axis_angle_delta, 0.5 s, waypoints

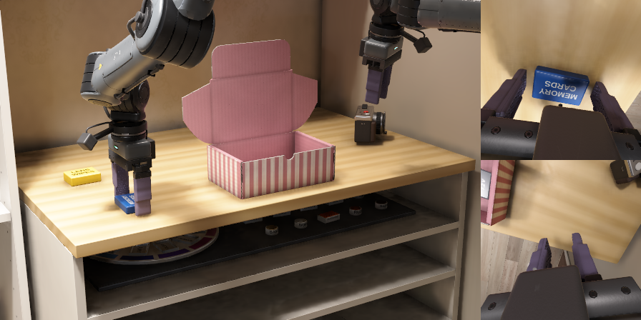R 368 -224 161, 17 -1 -99, 48 -87 9, 32. L 415 316 14, 0 0 -100, -100 1 0, 94. Base. Camera -919 840 527, 83 -47 -29, -50 -87 -1

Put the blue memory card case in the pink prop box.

right position: 0.0 0.0 0.0
left position: 0.0 0.0 0.1; gripper: 6.4
base: 0.0 0.0 0.0
